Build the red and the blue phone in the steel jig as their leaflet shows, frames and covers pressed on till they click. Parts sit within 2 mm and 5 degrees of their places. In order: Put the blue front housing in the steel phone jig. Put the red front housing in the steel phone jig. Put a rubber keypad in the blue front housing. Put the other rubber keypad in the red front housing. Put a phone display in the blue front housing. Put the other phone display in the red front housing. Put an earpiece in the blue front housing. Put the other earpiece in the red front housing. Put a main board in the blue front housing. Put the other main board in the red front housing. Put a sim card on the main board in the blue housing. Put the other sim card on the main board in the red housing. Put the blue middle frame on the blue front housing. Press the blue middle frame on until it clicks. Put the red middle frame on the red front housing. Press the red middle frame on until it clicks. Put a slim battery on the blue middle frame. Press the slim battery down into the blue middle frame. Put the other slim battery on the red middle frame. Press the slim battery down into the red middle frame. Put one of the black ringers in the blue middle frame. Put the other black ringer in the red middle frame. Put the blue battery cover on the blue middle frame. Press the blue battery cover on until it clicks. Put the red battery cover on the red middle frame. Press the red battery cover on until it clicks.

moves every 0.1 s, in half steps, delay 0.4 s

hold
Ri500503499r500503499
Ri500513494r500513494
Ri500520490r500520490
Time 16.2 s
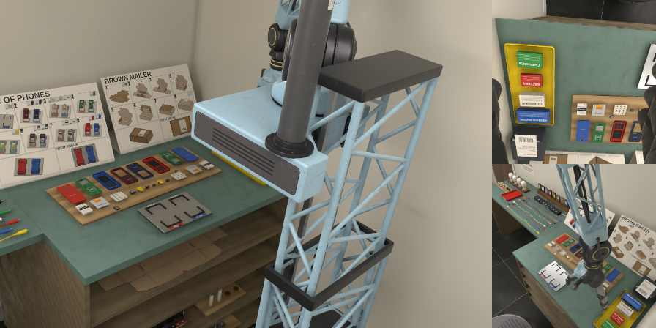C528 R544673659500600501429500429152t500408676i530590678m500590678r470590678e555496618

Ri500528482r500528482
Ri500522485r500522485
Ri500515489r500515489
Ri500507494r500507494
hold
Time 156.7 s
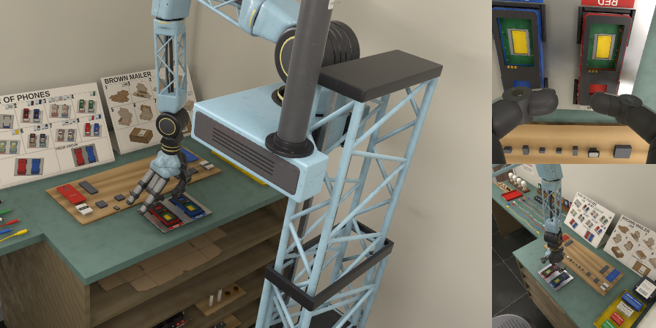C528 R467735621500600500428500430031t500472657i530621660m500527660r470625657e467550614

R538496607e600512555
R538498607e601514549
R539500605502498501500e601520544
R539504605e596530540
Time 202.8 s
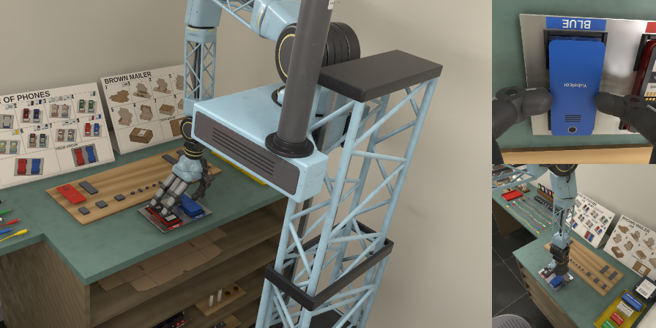C528 R481744623496600497427495431041t500467658i530618662m500531660r470618663e483559628

Rt500499500m500501500
hold
Rt500498500m500502500
Rt500497500i500502499m500502500r500502499
Rt500498500i500504497r500504497
Ri500505496r500505496
hold
Ri500503497r500503497
hold
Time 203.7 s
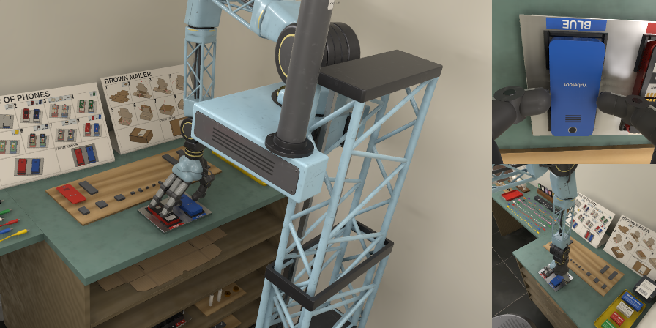C528 R481744623496600497428495431046t500464658i530621660m500533661r470621660e483559628

hold
R500492500t500502500m500496499
R498484499t500505500m500492499
R498486499504500496500t500509500m500489500
R497494496507500490500t500511500m500495500
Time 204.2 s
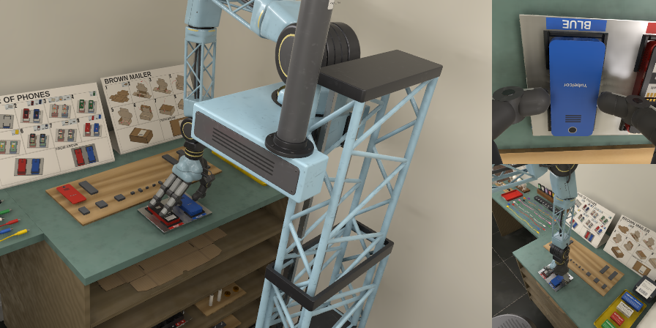C528 R481744623496600497428495431046t500464658i530621660m500534661r470622660e483559628

R497502496t500505500m500495500
Rt500502500m500496500
R504504502t500501500
R500504500t500502500
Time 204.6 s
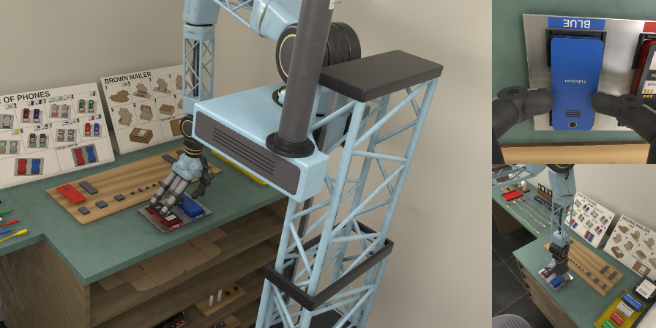C528 R481741623498600499427498431030t500471658i530621660m500525660r470621660e477557623

Rt500499500
Rt500504498i500502498m500493497r500502499
R502500501t500501500i500504496m500501500r500503497
Rt500502499i500504497m500498499
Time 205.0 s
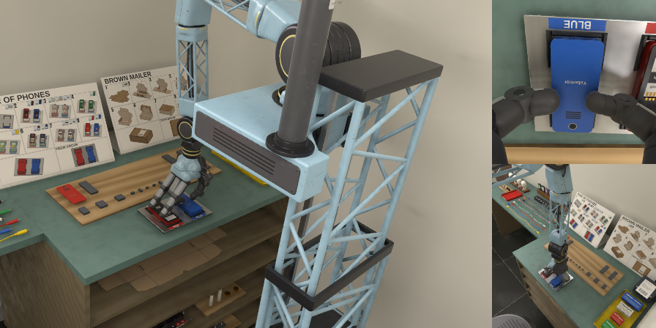C528 R481742623500600500427500431023t500474658i530621660m500521660r470621660e475557622

R500502500t500501500i500505496m500503501
R500508500t500501500m500502501
R500514500
R500516500
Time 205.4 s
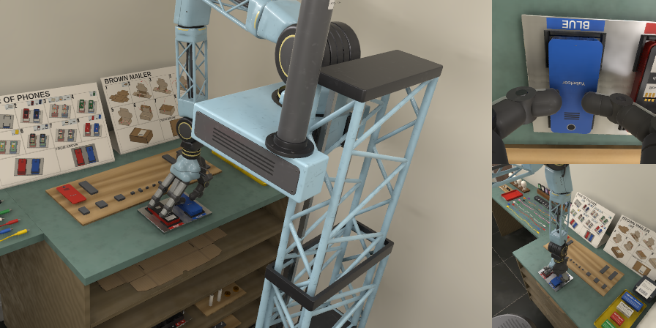C528 R481742623500600500427500431020t500476658i530621661m500519659r470623658e475558622

R500518500
R500522500t500500502i500502498
R498524499t500500501i500501499r500499501
R499524497i500500499r500498502
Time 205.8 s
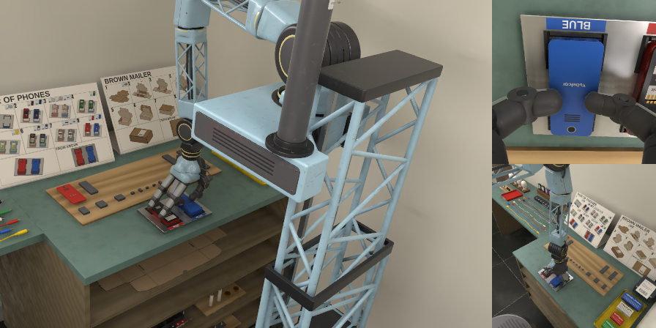C528 R481743623500600500427500431020t500477657i530623658m500521659r470624657e475559622

Ri500499500m500500502r500497503
hold
hold
R498496499t500499503i500496503m500501503
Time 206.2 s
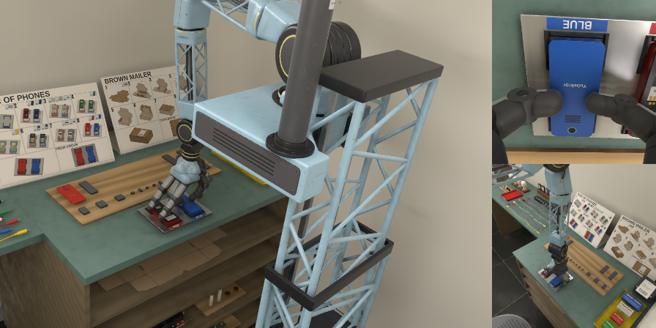C528 R481744623500600500427500431021t500477655i530622659m500521657r470624658e474560622

R496472498t500494503i500503498m500506503r500502498
R479462498t500489502i500505495m500511502
R455462500t500488501m500512500r500503497
R427472499i500508493
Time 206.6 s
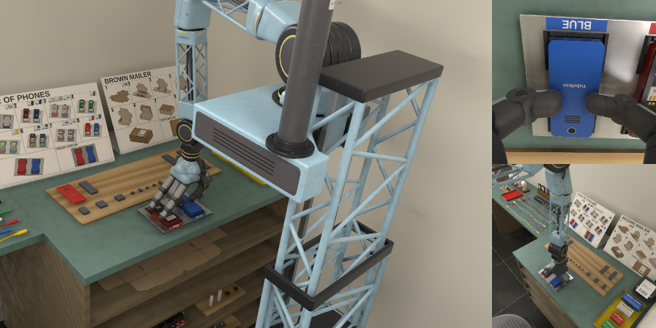C528 R481744623500600500427500431022t500476656i530619662m500521659r470622660e475559622

R408480500500498500500i500503497
R400484499t500498500i500503497
R398488498i500502498
R396492501
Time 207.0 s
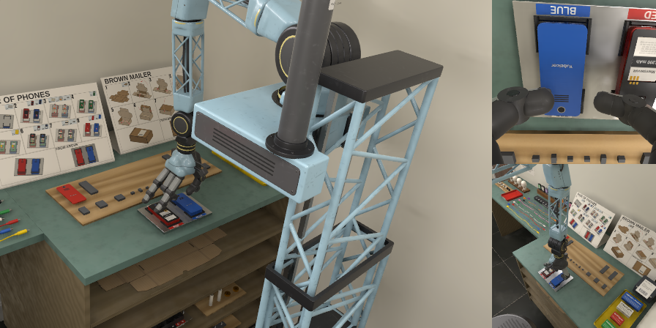C528 R472737622500600500427500431044t500466658i530620662m500533660r470624657e472552619

R394494500
R397496499499498502500i500501499
R397498499
R397500499e464518469
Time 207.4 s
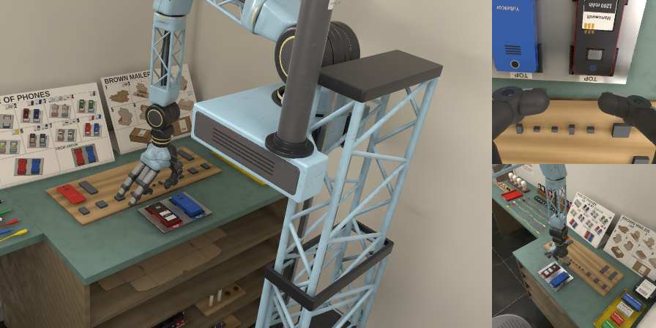C528 R451734622500600500428500431048t500463658i530624658m500534660r470625657e465550612

R397502499e464522468
R396504497501498503500e466526469
R397504499e471530474
R399508500
